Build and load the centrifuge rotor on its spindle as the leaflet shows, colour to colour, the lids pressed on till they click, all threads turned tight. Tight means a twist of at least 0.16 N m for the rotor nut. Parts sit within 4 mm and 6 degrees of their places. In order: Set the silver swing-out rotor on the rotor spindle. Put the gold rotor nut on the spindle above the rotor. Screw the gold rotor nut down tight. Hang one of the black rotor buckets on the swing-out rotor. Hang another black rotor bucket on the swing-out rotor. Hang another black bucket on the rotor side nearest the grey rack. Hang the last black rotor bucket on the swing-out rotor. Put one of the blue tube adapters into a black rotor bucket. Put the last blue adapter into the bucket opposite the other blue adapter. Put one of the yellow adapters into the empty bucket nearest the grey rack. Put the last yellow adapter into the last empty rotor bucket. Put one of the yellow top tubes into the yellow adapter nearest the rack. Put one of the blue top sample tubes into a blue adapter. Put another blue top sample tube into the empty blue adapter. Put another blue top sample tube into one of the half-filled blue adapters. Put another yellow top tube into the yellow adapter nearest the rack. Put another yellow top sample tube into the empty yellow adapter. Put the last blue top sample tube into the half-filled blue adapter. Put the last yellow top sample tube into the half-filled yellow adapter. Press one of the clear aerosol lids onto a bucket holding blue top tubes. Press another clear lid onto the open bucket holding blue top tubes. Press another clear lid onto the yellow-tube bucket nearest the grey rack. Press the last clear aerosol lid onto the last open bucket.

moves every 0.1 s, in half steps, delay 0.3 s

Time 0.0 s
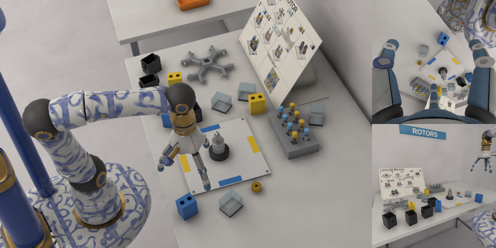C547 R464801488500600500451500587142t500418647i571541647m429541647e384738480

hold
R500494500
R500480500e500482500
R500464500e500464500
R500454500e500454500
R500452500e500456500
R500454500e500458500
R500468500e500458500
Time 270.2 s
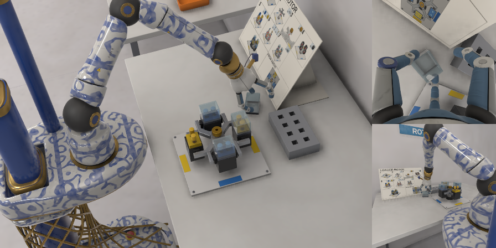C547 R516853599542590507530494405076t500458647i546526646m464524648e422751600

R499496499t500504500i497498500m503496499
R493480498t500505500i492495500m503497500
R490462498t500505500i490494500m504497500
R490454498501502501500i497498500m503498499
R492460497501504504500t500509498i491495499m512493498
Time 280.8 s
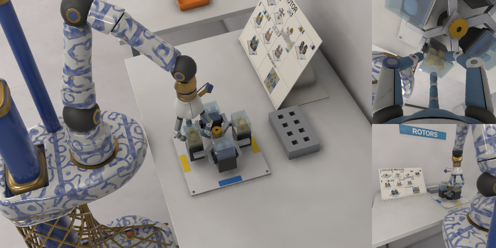C547 R462830546499600498526498403056t500465645i532517646m468518646e397725568

R500496500
R500478500
R500458500
R499442499
R494434500e465496495
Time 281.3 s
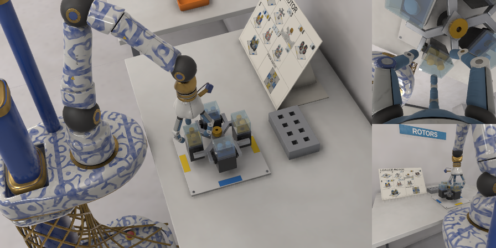C547 R462830546499600498526498403071t500457647i538521646m462522646e397724568

R476432501
R453432503
R429432504501500501500
R415434503503500500500
R418444503e435530565
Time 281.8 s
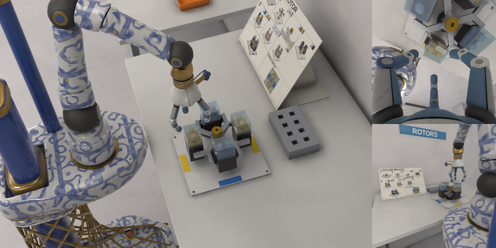C547 R461815546500600498526498403071t500456647i538521646m462522646e387723567

R428458502503500503500
R450480500
R470498501
R487504501
hold
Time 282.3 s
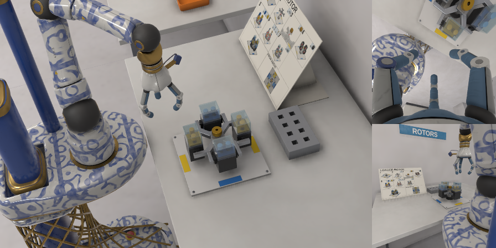C547 R441799547502600500526499404071t500456647i538521646m462522646e370731587

hold
R500500500500500500500
hold
hold
hold
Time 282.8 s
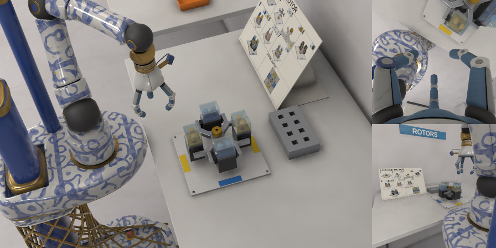C547 R437799547500600500526500404071t500456647i538521646m462522646e368732589

hold
hold
hold
hold
hold
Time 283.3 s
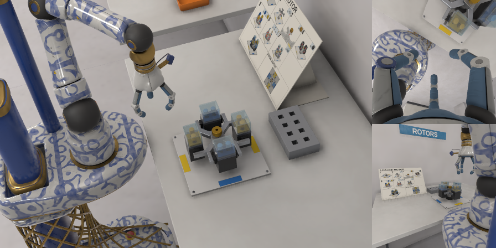C547 R437799547500600500526500404071t500456647i538521646m462522646e368732589

hold
hold
hold
hold
hold
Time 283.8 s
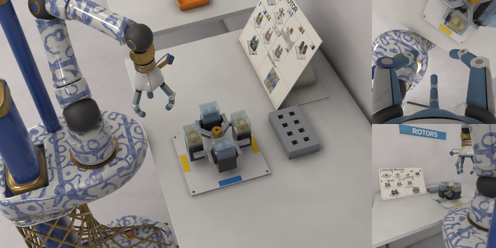C547 R437799547500600500526500404071t500456647i538521646m462522646e368732589

done
